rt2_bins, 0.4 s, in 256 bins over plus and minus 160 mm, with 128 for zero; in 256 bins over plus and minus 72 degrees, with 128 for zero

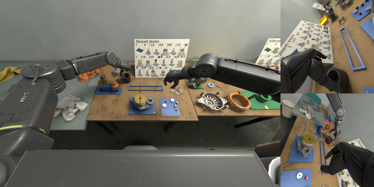R 450 -160 217, 0 0 -100, 57 82 0, 12, tips 12 22 105, 13 57 106, 6 36 62, -8 34 55, -18 33 50. L 645 102 119, 14 7 -99, -43 90 0, 60, tips 13 10 103, 13 -87 104, 6 -36 63, -8 -34 55, -18 -33 50. Base. Head 0 56. Camera 125 -1 624, 56 0 -83, 0 -100 0

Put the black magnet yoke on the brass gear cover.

0 128 128 128 128 128 128 216 128 128 128 128 128 128 128 128 128 128 128 128 128 128 128 146 137 105 128 129 132 67 128 128 128 128 128 128 128 128 128 128 128 128 128 128 128 128 128 128 128 128
